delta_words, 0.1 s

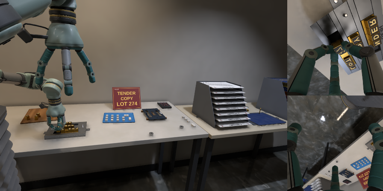R -203 108 443, 0 100 0, -43 0 90, 142, tips 0 -82 147, 71 41 147, -71 41 147. L -447 462 820, -3 100 9, -26 -10 96, 10, tips 0 23 149, 6 -5 145, -6 -5 145. Base. Camera 519, 2 29 96, 100 -6 0

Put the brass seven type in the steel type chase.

R right 0 tipaway 0 L right 1 down 13 tipaway 0 close 10t500475488i489516489m511516489
